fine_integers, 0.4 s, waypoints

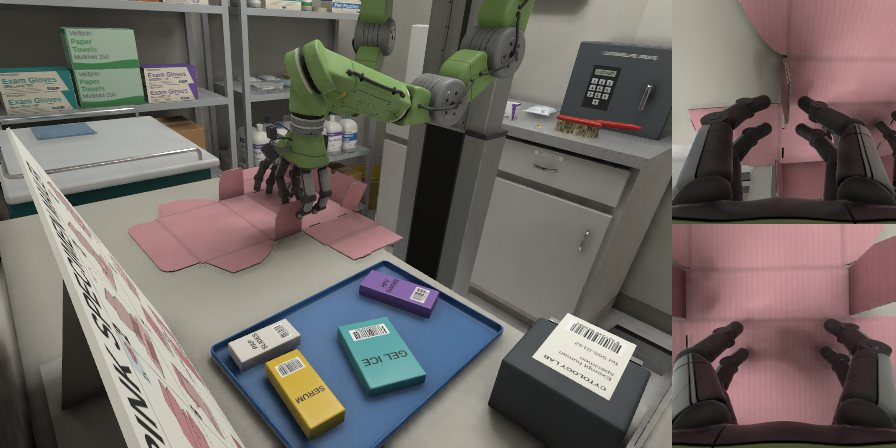R 509 -21 906, 48 2 -88, 4 -100 0, 90, tips 18 -53 147, 18 53 147, -18 53 146, -18 -53 146. L 544 118 943, 1 -9 -100, 3 -100 9, 29, tips 18 23 147, 18 -23 147, -18 -22 146, -18 23 146. Base. Camera 968 709 1279, -59 -67 -46, -77 64 5
50942,-2099,90623,-30350,-633,-7682,8969,1794,-5319,14651,1842,5250,14696,-1842,5308,14635,-1842,-5313,14634,54378,11767,94297,30519,417,164,2944,1840,2258,14660,1842,-2286,14652,-1842,-2247,14644,-1842,2260,14634,0,0,0

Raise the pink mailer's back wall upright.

50626,-2311,88684,-30412,-627,-7488,9001,1798,-5323,14649,1842,5283,14694,-1842,4944,14862,-1842,-5578,14679,54400,11632,94171,30518,417,139,2262,1840,1858,14560,1842,-1786,14552,-1842,-1797,14544,-1842,1878,14621,-2,-5,-4
